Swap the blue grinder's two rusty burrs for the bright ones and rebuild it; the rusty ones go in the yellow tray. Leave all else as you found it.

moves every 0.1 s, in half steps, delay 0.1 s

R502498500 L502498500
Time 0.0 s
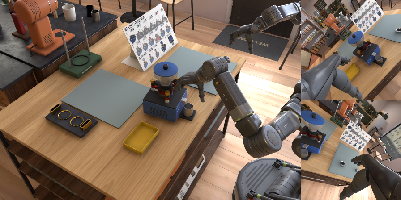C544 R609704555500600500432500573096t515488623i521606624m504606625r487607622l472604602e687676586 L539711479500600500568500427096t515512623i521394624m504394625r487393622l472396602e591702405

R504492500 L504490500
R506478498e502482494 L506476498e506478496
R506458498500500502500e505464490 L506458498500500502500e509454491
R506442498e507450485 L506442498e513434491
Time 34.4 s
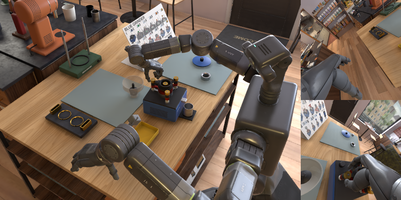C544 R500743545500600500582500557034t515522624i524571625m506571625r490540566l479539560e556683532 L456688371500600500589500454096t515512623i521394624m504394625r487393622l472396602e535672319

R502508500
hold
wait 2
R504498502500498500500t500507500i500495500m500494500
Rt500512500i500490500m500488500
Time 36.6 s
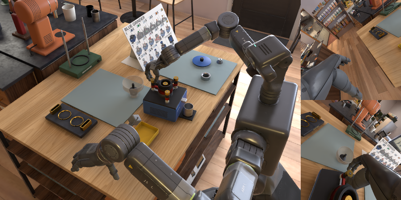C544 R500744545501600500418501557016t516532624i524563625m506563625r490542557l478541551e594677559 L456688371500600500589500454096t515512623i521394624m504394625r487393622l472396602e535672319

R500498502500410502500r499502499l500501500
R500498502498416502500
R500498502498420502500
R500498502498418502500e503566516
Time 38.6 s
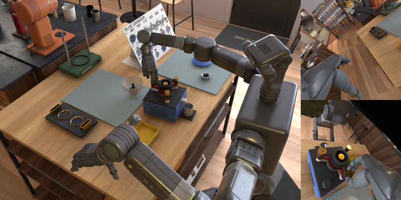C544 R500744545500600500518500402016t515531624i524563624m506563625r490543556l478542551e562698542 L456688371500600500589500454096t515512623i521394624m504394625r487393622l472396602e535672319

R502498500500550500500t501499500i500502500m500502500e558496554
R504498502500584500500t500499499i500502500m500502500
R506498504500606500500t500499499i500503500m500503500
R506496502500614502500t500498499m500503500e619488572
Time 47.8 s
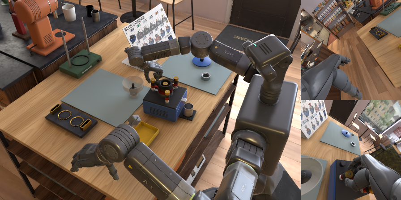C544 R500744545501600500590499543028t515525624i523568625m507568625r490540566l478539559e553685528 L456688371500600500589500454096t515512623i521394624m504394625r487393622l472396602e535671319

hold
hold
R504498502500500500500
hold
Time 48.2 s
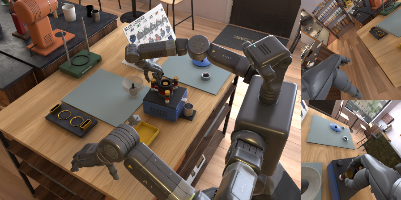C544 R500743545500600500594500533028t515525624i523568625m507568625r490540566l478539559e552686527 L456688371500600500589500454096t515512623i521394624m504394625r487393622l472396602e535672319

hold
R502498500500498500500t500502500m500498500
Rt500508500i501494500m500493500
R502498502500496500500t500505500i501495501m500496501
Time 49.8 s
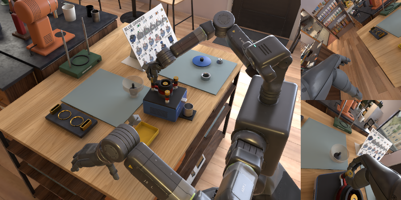C544 R500744545501600500444500583016t517531624i523564625m506562624r490541557l478541552e582671551 L456688371500600500589500454096t515512623i521394624m504394625r487393622l472396602e535672319

R502498504500392502500
R502496502500402502500
R500498504498412502500t498512496r500501500
R500498504498418500500
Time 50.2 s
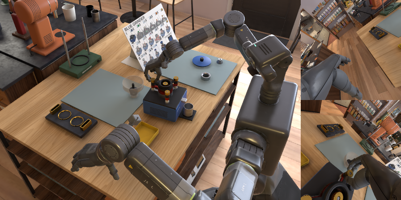C544 R500744545501600500402500519016t515532623i523564625m506563625r490542556l478542551e598677561 L456688371500600500589500454096t515512623i521394624m504394625r487393622l472396602e535672319

R500496504500422500500e513558519
R500496502500420502500e499578518
R500498504498418502500t498510497i500496498m500495498
R500498504498412500500t498509498i500497499m500496499
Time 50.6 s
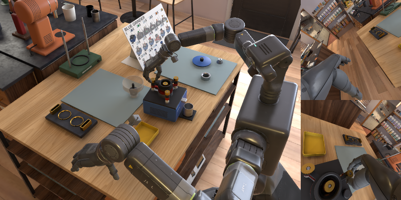C544 R500743545500600500406500465017t515532623i524564625m506563625r490543556l478542551e599690564 L456688371500600500589500454096t515512623i521394624m504394625r487393622l472396602e535672319

R500498502500404500500t498510497i499496499m500496498
R500498500500394500500t498512496i499494498m500494497
R500498500500386500500t498513496
R500498500500384500500t499514496i499493498m500493498
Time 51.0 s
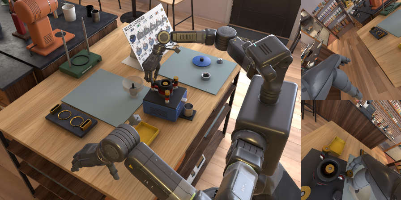C544 R500743545500600500450500413016t515532624i524564624m506563624r490543556l478542551e585697559 L456688371500600500589500454096t515512623i521394624m504394625r487393622l472396602e535672319

R500498500500388500500
R500498500500396498500
R502498498502428498500
R502498498502466498500
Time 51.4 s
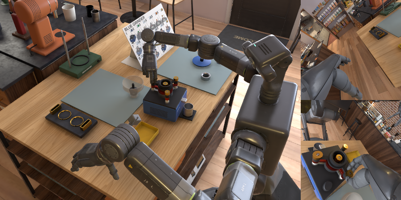C544 R500743545499600499515499401016t515532624i524563624m506563625r490543556l478542551e564698544 L456688371500600500589500454096t515512623i521394624m504394625r487393622l472396602e535672319

hold
hold
hold
Rt499509497i499496499m500496498
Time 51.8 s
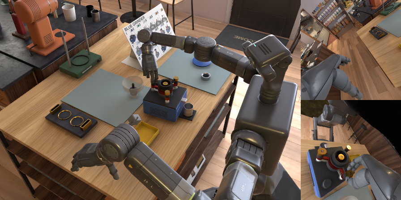C544 R500743545499600499518500402016t515532624i524563624m506563625r490543556l478542551e563698543 L456688372500600500589500454096t515512623i521394624m504394625r487393622l472396602e535672319

R502498500502508500500t500501500i500499500m500499500e511492511
R502498500502540500500t500499500i500501500m500501500e547494545
R502498500500578500500t500499500i500502500m500502500
R504498502498604500500t500499500i500502500m500503500e618502586
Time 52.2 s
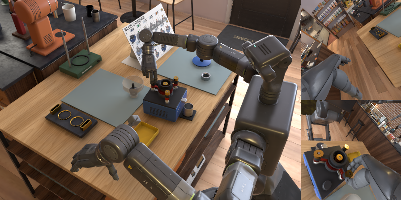C544 R499743545500600501501501400019t515529624i524564625m506563625r490543556l478542551e566697546 L456688371500600500589500454096t515512623i521394624m504394625r487393622l472396602e535672319

R506498502498612500500t500499500i500503500m500503500
R506496500498614502500t501498500i500502500m500503500e610482559
R504494500500610502500t500497500i500501500r500499502l500499501
R502496500500604502500m500502500r500497503l501497503e576460525
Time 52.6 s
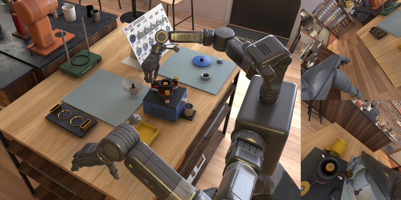C544 R500743545501600501426501432025t515527624i524567625m506567625r490542557l478542551e592695562 L456688371500600500589500454096t515512623i521394624m504394625r487393622l472396602e535672319

R502500500500594502500t500498500i500501501r500498506l501498505
R502498500500586502500r500499504e536452504
R502498500498584502500i500501500l500500502
R500498500498584502500r500500502l500500503
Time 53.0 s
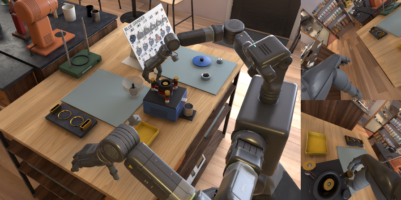C544 R500743545501600501402501480028t515525624i524568626m506568625r490540562l479539556e599689564 L456688371500600500589500454096t515512623i521394624m504394625r487393622l472396602e535672319

R500498500500584500500r500500502e489478493
R500498502500588500500r500500502l500500503
R500498502500594500500r500500502
R500500502500604500500r500500502
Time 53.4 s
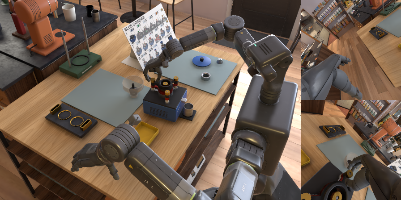C544 R500743545500600500411500545028t515525624i524568625m506568625r490540564l478539559e596682562 L456688371500600500589500454096t515512623i521394624m504394625r487393622l472396602e535672319

R500498500500610500500e419476459
R500498502502616500500
R502498502502616498500l501500500
R502498500500616498500e408498440
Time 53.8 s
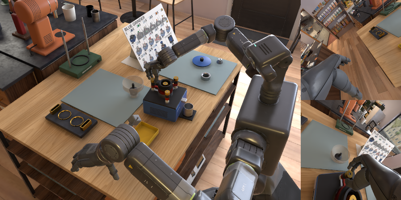C544 R500743545499600500457500590028t515525624i524568625m506568625r490540566l478539559e584679556 L456688371500600500589500454096t515512623i521394624m504394625r487393622l472396602e535672319

R502500500500618498500
R502498500500616498500
R504502500500616498500e423514431
R504500500500616498500e429508425
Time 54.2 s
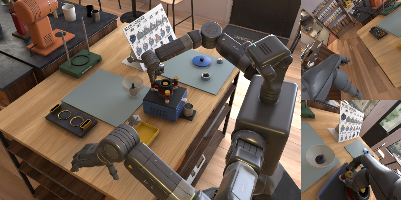C544 R500743545500600500534500594028t515525624i524568625m506568625r490540566l479539559e568681545 L456688371500600500589500454096t515512623i521394624m504394625r487393622l472396602e535671319

R502498500500612500500
R502496498500580500500
R504498500500538500500
hold
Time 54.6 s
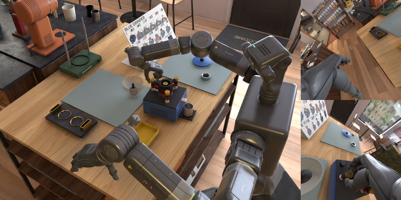C544 R500743545500600500584500554028t515525624i524568625m506568625r490540566l479539559e555685532 L456688371500600500589500454096t515512623i521394624m504394625r487393622l472396602e535672319

hold
hold
Rt500504500i500497500m501497500
R500498502500498500500t500510500i500491500m501491500
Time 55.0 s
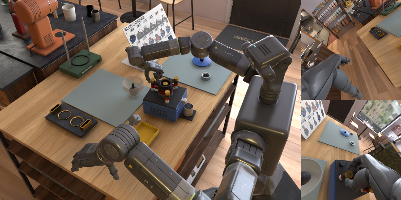C544 R500743545500600500584500554027t515526624i524568625m506568625r490540566l479539559e555685532 L456688371500600500589500454096t515512623i521394624m504394625r487393622l472396602e535672319

R502498502498496500500t501503499i499500500m501500500
R504498502500488500500t501507498i499499499m500499499r500500499l500500499
R504498502500454500500t502512496i499497499m499497498r500500497l500500497
R504498502500416500500t501516495i499494498m499494498e541460537
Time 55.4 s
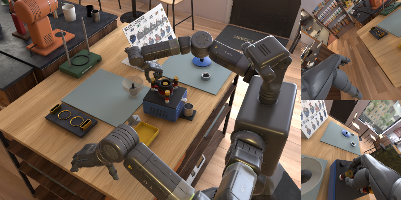C544 R500743545500600500581500559020t515529624i523565625m507565624r490540565l479539559e556685533 L456688371500600500589500454096t515512623i521394624m504394625r487393622l472396602e535672319

R506498504500392500500t501514496r500500497l501500497
R506496504500386500500t501515496i499494499m500495499r500500497e568454554
R504496504500386500500t500515496i500494499l501501498
R504496504498384500500r500500497l500500498
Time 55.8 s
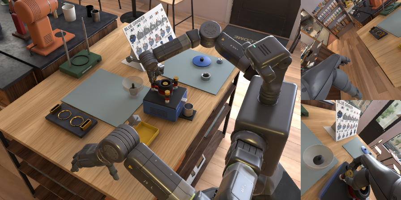C544 R500743545500600500523500597017t516531624i523564625m506563624r490540561l479539555e566677541 L456688371500600500589500454096t515512623i521394624m504394625r487393622l472396602e535672319

R502498504498382500500m500496498l500500498e588488562
R502498504500384502500r500501497l500500498
R502498504500384502500e592506554
R502498502500386502500
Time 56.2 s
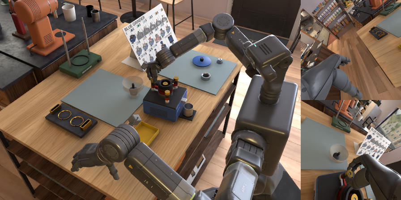C544 R500743545500600500439500580017t516531624i524563625m506563624r490541558l479540552e586675555 L456688371500600500589500454096t515512623i521394624m504394625r487393622l472396602e535672319

R502498502500392500500t499515495r500501499l500501499
R502498502500400500500e562526532
R500498504498408502500
R500498502498414502500r499501499l500501499
